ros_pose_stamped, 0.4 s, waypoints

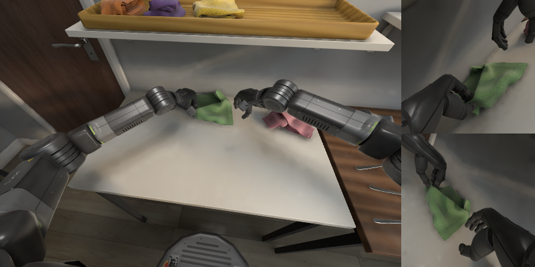R 629 -78 66, 16 8 -98, 86 47 18, 40, tips 15 19 124, 21 74 125, 4 74 125, -13 75 121, -27 76 110. L 641 128 46, 29 -11 -95, -89 35 -31, 1, tips 19 -35 125, 24 -51 126, 7 -51 127, -13 -47 122, -28 -49 109. Base. Head 8 46. Camera 120 12 535, 61 10 -78, 14 -99 -1
right_pose: {position: {x: 0.6288, y: -0.0780, z: 0.0657}, orientation: {x: 0.509, y: 0.856, z: 0.076, w: 0.046}}
right_gripper: {position: 0.0400}
right_thumb: {thumb_x: 0.0147, thumb_y: 0.0192, thumb_z: 0.1242}
right_index: {index_x: 0.0209, index_y: 0.0742, index_z: 0.1252}
right_middle: {middle_x: 0.0040, middle_y: 0.0744, middle_z: 0.1255}
right_ring: {ring_x: -0.0127, ring_y: 0.0750, ring_z: 0.1214}
right_little: {little_x: -0.0274, little_y: 0.0763, little_z: 0.1096}
left_pose: {position: {x: 0.6408, y: 0.1280, z: 0.0457}, orientation: {x: -0.556, y: 0.817, z: -0.127, w: 0.089}}
left_gripper: {position: 0.0011}
left_thumb: {thumb_x: 0.0186, thumb_y: -0.0348, thumb_z: 0.1247}
left_index: {index_x: 0.0244, index_y: -0.0506, index_z: 0.1257}
left_middle: {middle_x: 0.0069, middle_y: -0.0512, middle_z: 0.1273}
left_ring: {ring_x: -0.0126, ring_y: -0.0471, ring_z: 0.1220}
left_little: {little_x: -0.0279, little_y: -0.0488, little_z: 0.1092}
base: {forward: 0.0000, left: 0.0000, turn_left: 0.000}
head: {pan: 0.141, tilt: 0.802}

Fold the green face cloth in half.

right_pose: {position: {x: 0.6427, y: -0.0447, z: 0.0457}, orientation: {x: 0.539, y: 0.841, z: 0.037, w: 0.026}}
right_gripper: {position: 0.0404}
right_thumb: {thumb_x: 0.0148, thumb_y: 0.0189, thumb_z: 0.1242}
right_index: {index_x: 0.0209, index_y: 0.0742, index_z: 0.1251}
right_middle: {middle_x: 0.0041, middle_y: 0.0745, middle_z: 0.1254}
right_ring: {ring_x: -0.0127, ring_y: 0.0752, ring_z: 0.1214}
right_little: {little_x: -0.0274, little_y: 0.0765, little_z: 0.1096}
left_pose: {position: {x: 0.6410, y: 0.1281, z: 0.0464}, orientation: {x: -0.535, y: 0.831, z: -0.130, w: 0.085}}
left_gripper: {position: 0.0000}
left_thumb: {thumb_x: 0.0191, thumb_y: -0.0658, thumb_z: 0.1106}
left_index: {index_x: 0.0190, index_y: -0.0342, index_z: 0.1180}
left_middle: {middle_x: 0.0051, middle_y: -0.0396, middle_z: 0.1205}
left_ring: {ring_x: -0.0126, ring_y: -0.0471, ring_z: 0.1219}
left_little: {little_x: -0.0277, little_y: -0.0495, little_z: 0.1091}
base: {forward: -0.0001, left: 0.0000, turn_left: 0.000}
head: {pan: 0.143, tilt: 0.802}
